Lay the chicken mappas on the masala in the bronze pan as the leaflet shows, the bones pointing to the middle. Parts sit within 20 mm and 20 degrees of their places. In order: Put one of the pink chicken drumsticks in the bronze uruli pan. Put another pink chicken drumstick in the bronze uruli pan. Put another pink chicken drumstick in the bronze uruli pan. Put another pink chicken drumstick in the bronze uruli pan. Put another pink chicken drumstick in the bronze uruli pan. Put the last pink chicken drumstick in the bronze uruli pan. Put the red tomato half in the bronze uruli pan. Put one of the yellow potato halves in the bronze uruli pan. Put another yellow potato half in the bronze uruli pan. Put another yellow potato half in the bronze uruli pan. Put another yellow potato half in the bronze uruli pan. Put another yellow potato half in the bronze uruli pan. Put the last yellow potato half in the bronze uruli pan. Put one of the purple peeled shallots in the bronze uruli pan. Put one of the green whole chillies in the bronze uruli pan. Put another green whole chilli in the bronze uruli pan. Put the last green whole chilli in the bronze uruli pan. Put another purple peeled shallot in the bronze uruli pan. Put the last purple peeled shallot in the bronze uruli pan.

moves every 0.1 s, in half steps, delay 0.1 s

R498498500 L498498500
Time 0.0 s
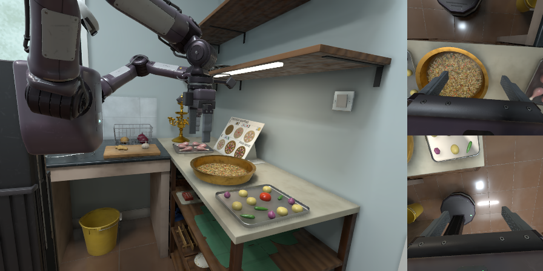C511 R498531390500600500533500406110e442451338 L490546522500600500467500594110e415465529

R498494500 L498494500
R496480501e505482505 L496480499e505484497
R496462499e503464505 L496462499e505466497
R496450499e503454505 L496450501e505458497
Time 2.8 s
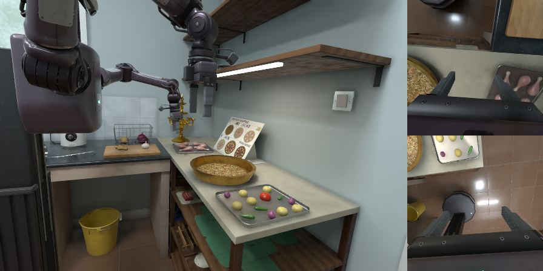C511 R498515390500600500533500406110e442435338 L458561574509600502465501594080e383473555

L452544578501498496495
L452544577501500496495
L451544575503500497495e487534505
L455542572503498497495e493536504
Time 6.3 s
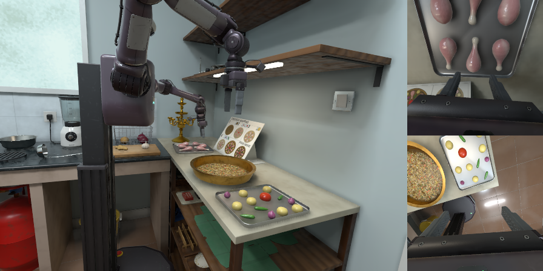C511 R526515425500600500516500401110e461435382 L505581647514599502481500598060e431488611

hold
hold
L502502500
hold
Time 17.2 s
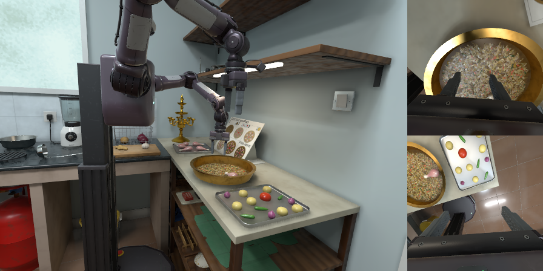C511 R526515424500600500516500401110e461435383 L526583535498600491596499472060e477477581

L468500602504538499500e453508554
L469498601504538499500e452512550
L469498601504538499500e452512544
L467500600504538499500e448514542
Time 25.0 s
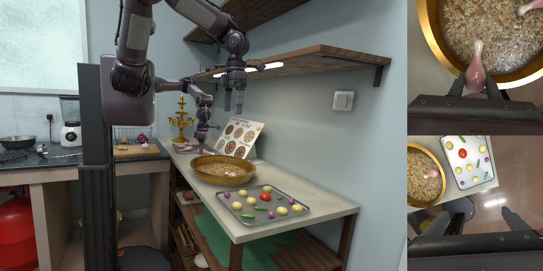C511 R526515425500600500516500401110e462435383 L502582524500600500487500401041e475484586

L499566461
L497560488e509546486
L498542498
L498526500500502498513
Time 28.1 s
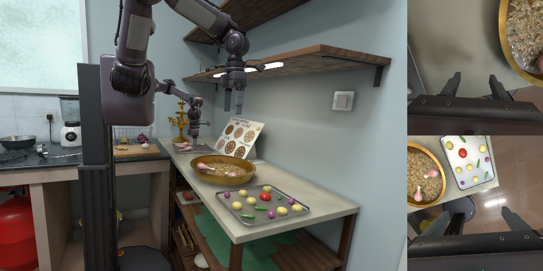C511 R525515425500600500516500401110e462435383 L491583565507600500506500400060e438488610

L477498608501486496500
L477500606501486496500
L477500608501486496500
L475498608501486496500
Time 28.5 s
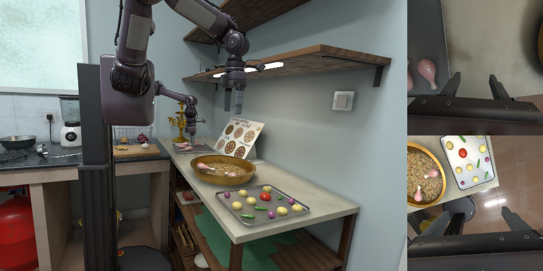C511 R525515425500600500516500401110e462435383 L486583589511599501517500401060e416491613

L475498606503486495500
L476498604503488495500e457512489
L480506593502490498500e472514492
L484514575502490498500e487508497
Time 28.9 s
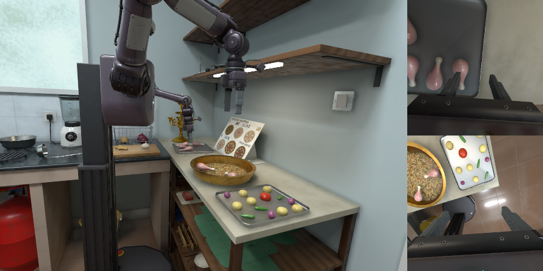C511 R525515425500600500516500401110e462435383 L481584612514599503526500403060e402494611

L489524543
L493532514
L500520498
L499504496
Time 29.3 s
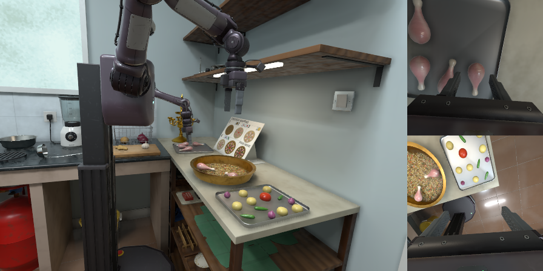C511 R525515425500600500516500401110e462435383 L479589621514599504529500404060e400494611

hold
hold
hold
hold
L499498496
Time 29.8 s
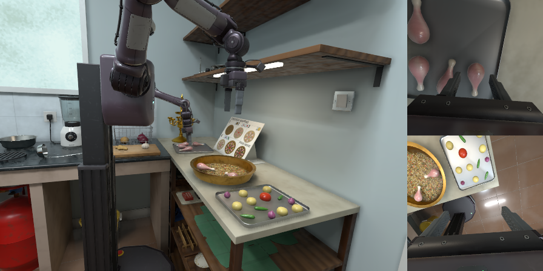C511 R525515425500600500516500401110e462435383 L479590621514599504529500404060e400494611

L501498494
hold
hold
hold
L498518498500496500500
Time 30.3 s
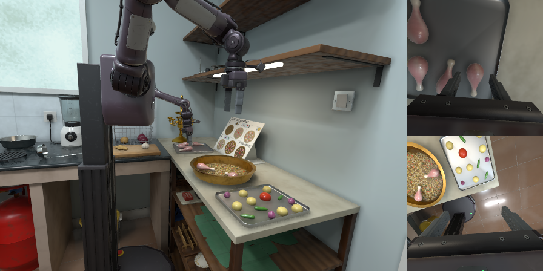C511 R525515425500600500516500401110e462435383 L480590620514599504529500404060e401494611

L497538497500492500500
L500544498
L500542498500498500497
L500532498500500498496
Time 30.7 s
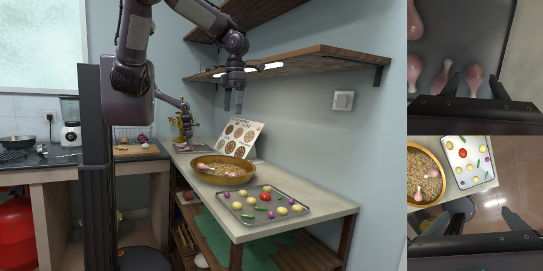C511 R525515425500600500516500401110e462435383 L479595620514599505533500405060e404494611

L498520498
L497508497502500500500
hold
L498498498500500500497
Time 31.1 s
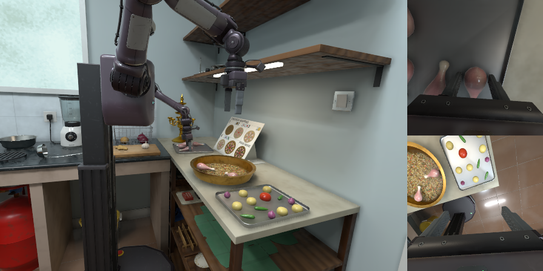C511 R526515425500600500516500401110e462435383 L480602620514599505533500406056e406493612

hold
L500498498500500500497
hold
L498498498500500500497
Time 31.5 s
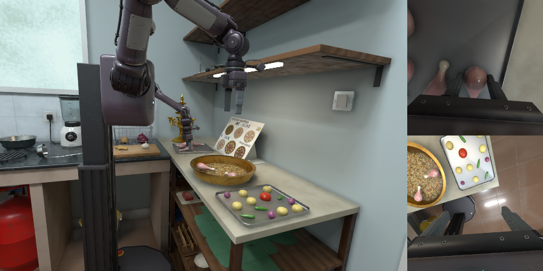C511 R525515425500600500516500401110e462435383 L480602620514599505533500406050e407493612

hold
L498498498500500500497
hold
L500496498500500500497
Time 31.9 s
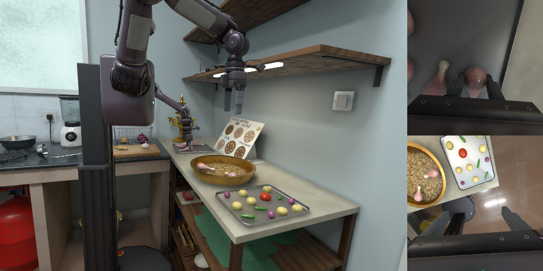C511 R525515425500600500516500401110e462435383 L479602620514599505533500406044e407493612

hold
hold
L498496498502500500497
L498484498
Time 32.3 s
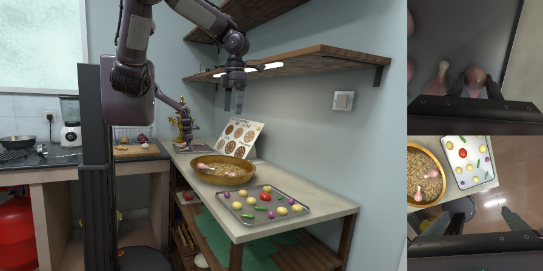C511 R525515425500600500516500401110e462435383 L480602620514599505533500406042e407493612

L499470496
L499454496
L498448498
L498464498
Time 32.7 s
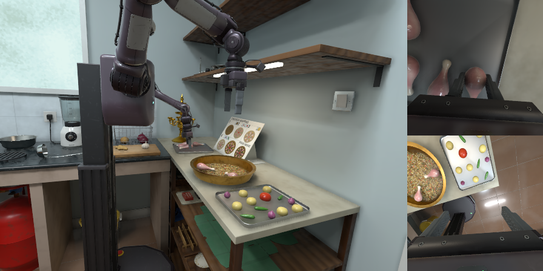C511 R525515425500600500516500401110e462435383 L480598620514599505533500405041e403494611

hold
hold
hold
L504480491
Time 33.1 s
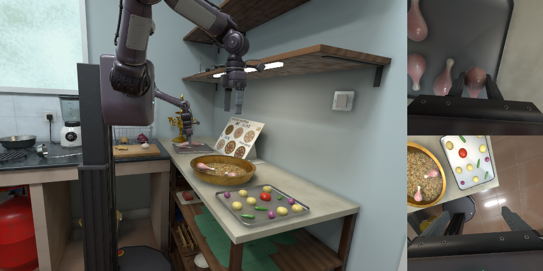C511 R525515425500600500516500401110e462435383 L480592620514599505533500406041e402494611

L512462479
L525458457500504500500
L539464438500508500500
L550476423500510500500
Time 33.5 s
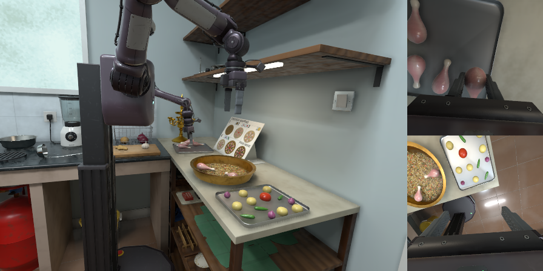C511 R525515425500600500516500401110e462435383 L483586616514599505532500405041e403493611

L556488413500512500500
L558496411500512500500
L558498411500510500500
L558498411500510500500
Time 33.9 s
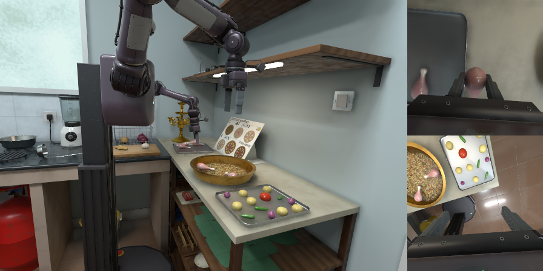C511 R526515425500600500516500401110e462435383 L495583598514599504524501403041e417491613

L558498411500510500500
L558496411498510500500e598490478
L558496411498510498500e594490473
L558498411500512498500e593488465
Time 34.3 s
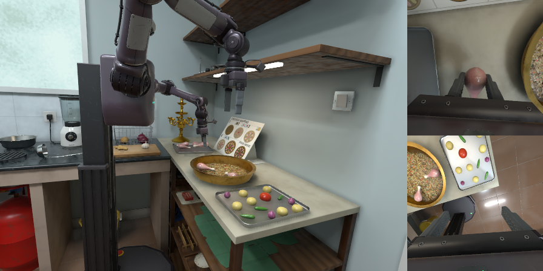C511 R526515425500600500516500401110e462435383 L509583579514599503516500401041e438489610

L558498411500512500500e597496456
L558496413500510500500e593500448
L558498413500510498500
L556498413500510498500
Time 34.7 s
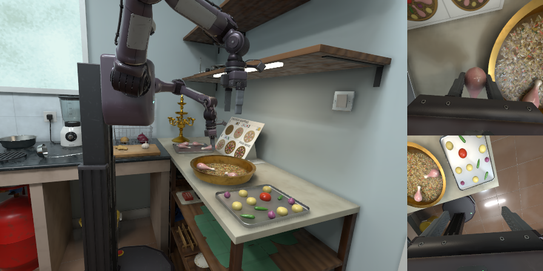C511 R526515425500600500516500401110e462435383 L522583559514599501508500400041e458488601

L558496413500510500500
L558498413500510500500
L556498413500510500500
L556496413500512498500
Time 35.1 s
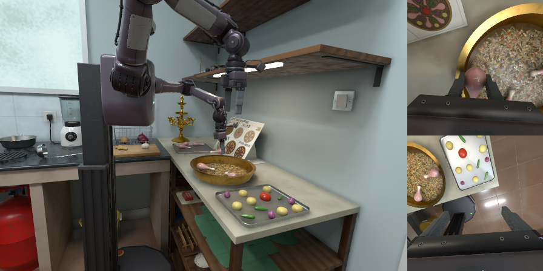C511 R526515425500600500516500401110e462435383 L536583540514599500500500400041e474489587

L556498413500512498500
L557502415500510498500e548504403
L557506415500510500500
L552524423500510500500
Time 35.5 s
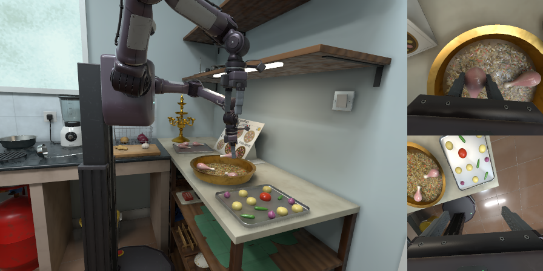C511 R526515424500600500516500401110e462435383 L549584521514599499492500400041e487490568

L543544435500508498500
L526556461
L511556485500502498500
L502542500
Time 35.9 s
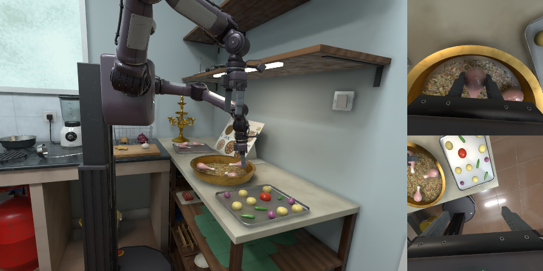C511 R526515424500600500516500401110e462435383 L559592507514599498486500401041e492496549

L498524502500500498514
L497508503
L496500501
hold
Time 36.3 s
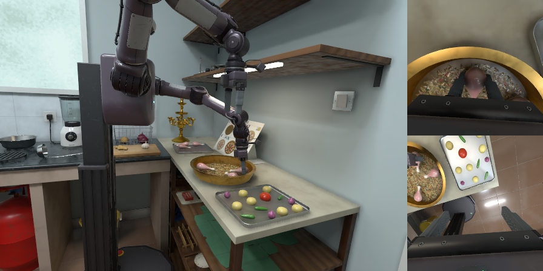C511 R526515425500600500516500401110e462435383 L559599506515599498486500401041e492500546

hold
hold
hold
hold
hold
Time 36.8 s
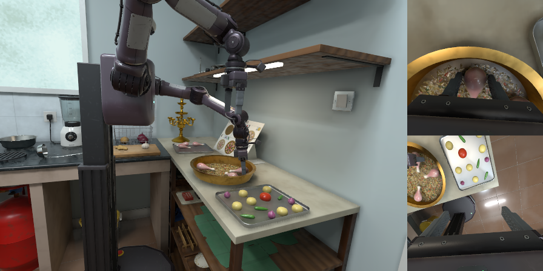C511 R526515424500600500516500401110e462435383 L559599506515599498486500401055e492500546

hold
L495498505
hold
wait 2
L497478503
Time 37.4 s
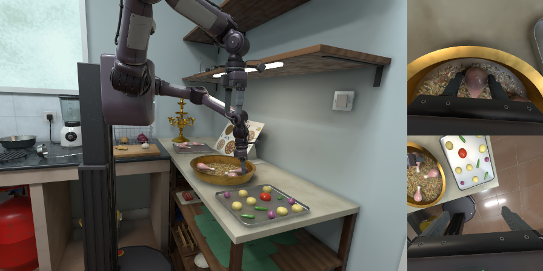C511 R526515424500600500516500401110e462435383 L559599507515599498486500401055e492500546

L495454503
L494430510
L486420522
L473436555500494500500
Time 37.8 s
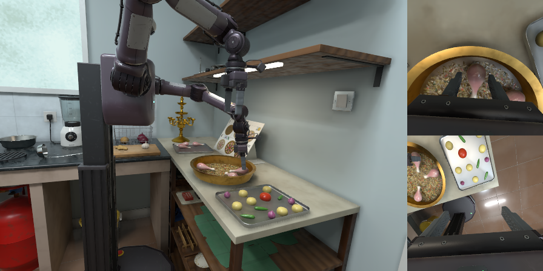C511 R526515424500600500516500401110e462435383 L559590507515599498486500401055e492495550

L462464585500490502505
L455486600500490502500
L453496603500490500500
L453500601500490500500e454490586
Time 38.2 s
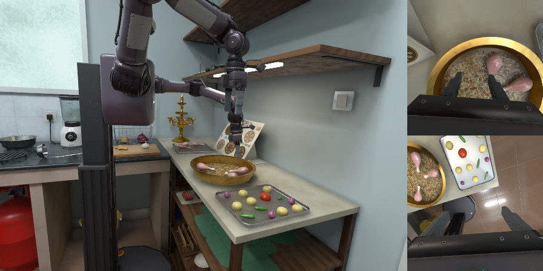C511 R526515424500600500516500401110e462435383 L552581523515599499491500400057e487489568

L453498599500490500500
L453498601500490500500
L453498601500490500500
L453500603500488502500
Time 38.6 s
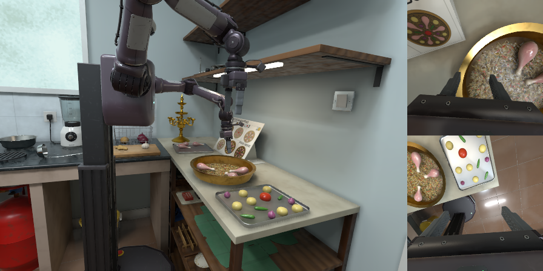C511 R526515425500600500516500401110e461435383 L543581542516599500498500400060e475487587

L453500603500488502500
L453500601500490500500
L453498601500490500500e432498546
L453498601500490500500e437494537
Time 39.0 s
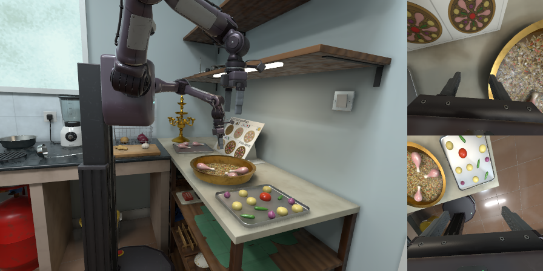C511 R526515425500600500516500401110e462435383 L532581568515599501508500400060e460487600

L455498598500490500500
L455498598500490500500
L453498601500490500500
L453500601500490502500
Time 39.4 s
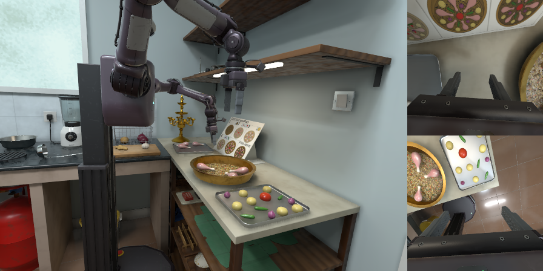C511 R525515425500600500516500401110e461435383 L522581590515599502515500401060e444487608

L453500599500490502500
L455498598502490500500
L455498598502488500500
L455498598500488500500
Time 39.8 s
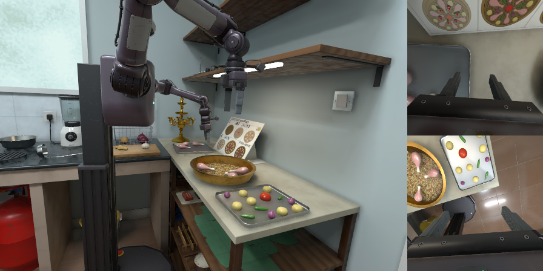C511 R525515425500600500516500401110e462435383 L511581612514599503523500403060e431489612

L455498598500490500500
L455498598502490500500e478498501
L453498599502490500500e487498499
L455496598500490500500e496498501
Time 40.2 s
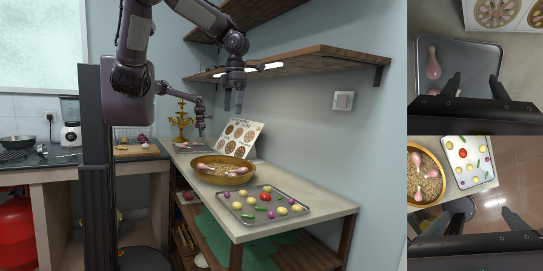C511 R525515425500600500516500401110e462435383 L501581634514599504531500405060e423490613

L456502594500490500500
L461514583502490500500
L467530565502492500500
L482536539
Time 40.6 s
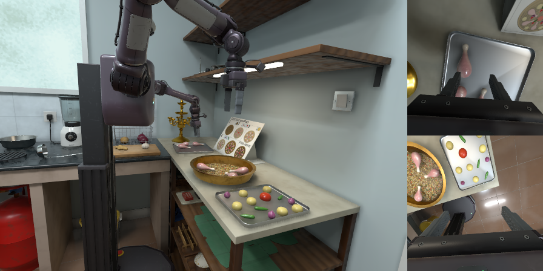C511 R525515425500600500516500401110e462435383 L492583655514599505538500408060e423490613

L491534516
L497518503
hold
hold
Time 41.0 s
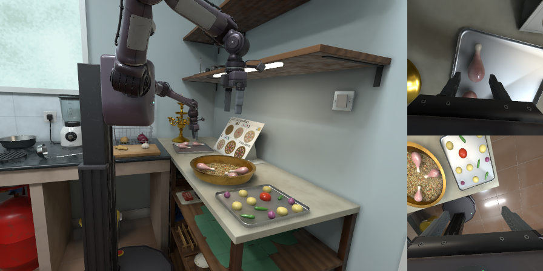C511 R526515425500600500516500401110e462435383 L489590661514599506539500408060e426492612

hold
hold
hold
L499498496
L501498494
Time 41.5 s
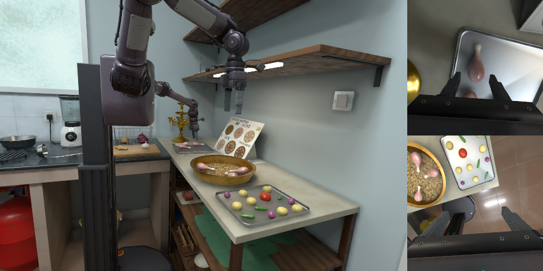C511 R525515425500600500516500401110e462435383 L489590661514599506539500408060e426492612

hold
L499496496
hold
hold
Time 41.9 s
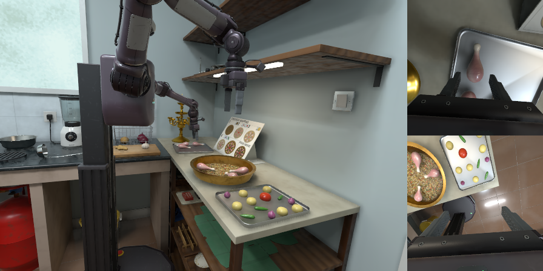C511 R525515425500600500516500401110e462435383 L490590660514599506539500408060e426492612

L500518498500498500500
L499538496
L499544496500498500500
L498540498500498500497
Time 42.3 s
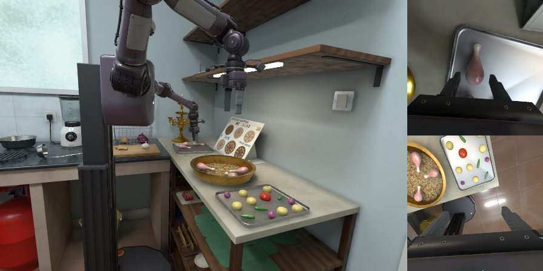C511 R525515425500600500516500401110e462435383 L490595660514599506540500409060e428493612

L500532498
L498520498
L497508497
L497500497502500500496
